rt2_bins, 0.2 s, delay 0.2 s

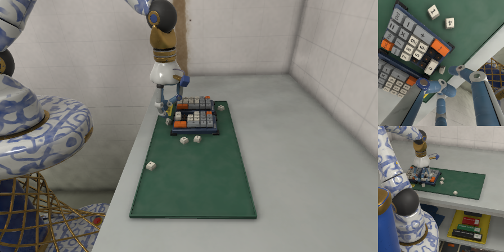R 470 84 59, 0 -1 -100, -99 -12 1, 32, tips 0 20 116, 23 13 147, -23 13 146. Base. Camera 554 -497 372, -4 84 -54, 100 3 -3

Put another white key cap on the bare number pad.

0 128 130 128 128 128 143 189 128 129 127 128 128 128 128 128 128 128 128 128
